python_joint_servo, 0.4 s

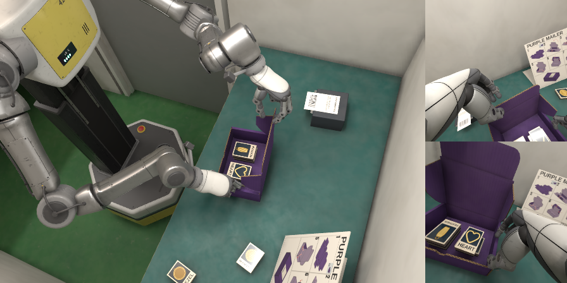R joints 27 37 -44 103 23 -58 61, 655 -156 91, 1 31 -95, 100 2 2, 27, tips 14 20 132, 17 80 132, 7 47 75, -11 44 67. L joints 55 13 -32 89 25 -92 60, 745 0 309, -4 -26 -96, -100 -8 6, 22, tips 15 -32 134, 25 -70 136, 7 -70 135, -11 -43 71. Torso joints 837. Base. Camera 918 -522 1188, -29 39 -87, 91 39 -13
right.servo_j([0.467, 0.642, -0.768, 1.789, 0.408, -1.006, 1.061])
right.gripper.move(0.027)
right.move_thumb(0.014, 0.020, 0.132)
right.move_index(0.017, 0.080, 0.132)
right.move_middle(0.007, 0.047, 0.075)
right.move_ring(-0.011, 0.044, 0.067)
left.servo_j([0.964, 0.227, -0.561, 1.556, 0.431, -1.604, 1.047])
left.gripper.move(0.022)
left.move_thumb(0.015, -0.032, 0.134)
left.move_index(0.025, -0.070, 0.136)
left.move_middle(0.007, -0.070, 0.135)
left.move_ring(-0.011, -0.043, 0.071)
torso.move(0.837)
base.move(0.000, 0.000, 0.000)

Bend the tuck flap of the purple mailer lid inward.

right.servo_j([0.444, 0.719, -0.740, 1.816, 0.546, -0.923, 0.989])
right.gripper.move(0.046)
right.move_thumb(0.012, 0.008, 0.133)
right.move_index(0.016, 0.093, 0.134)
right.move_middle(0.007, 0.047, 0.080)
right.move_ring(-0.011, 0.043, 0.072)
left.servo_j([0.923, 0.212, -0.587, 1.529, 0.366, -1.556, 1.086])
left.gripper.move(0.018)
left.move_thumb(0.015, -0.034, 0.134)
left.move_index(0.025, -0.068, 0.136)
left.move_middle(0.007, -0.068, 0.135)
left.move_ring(-0.011, -0.044, 0.071)
